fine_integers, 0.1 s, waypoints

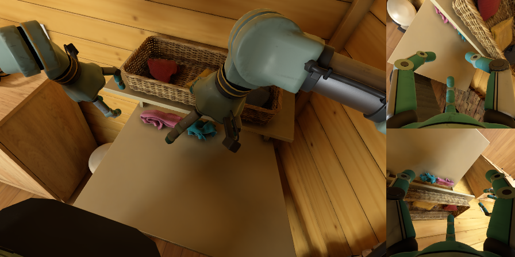R 431 -121 500, 18 31 -93, 0 95 32, 140, tips 0 -78 146, 67 39 146, -67 39 147. L 480 130 432, 47 -17 -86, 81 -30 50, 65, tips 0 40 147, 35 -20 146, -35 -20 146. Base. Camera 118 -174 874, 60 13 -79, 29 -95 7
43123,-12051,49973,432,29273,4808,14014,0,-7841,14639,6749,3873,14635,-6749,3907,14657,48046,12994,43160,21964,15330,4142,6453,0,4023,14663,3494,-2008,14619,-3477,-2033,14636,0,0,0

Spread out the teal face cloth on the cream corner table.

43081,-12034,48190,477,29281,4890,14160,0,-7776,14603,6837,3958,14611,-6871,3929,14620,48026,13048,41400,21964,15327,4132,6489,0,4039,14658,3480,-2009,14626,-3465,-2030,14641,20,-1,-3
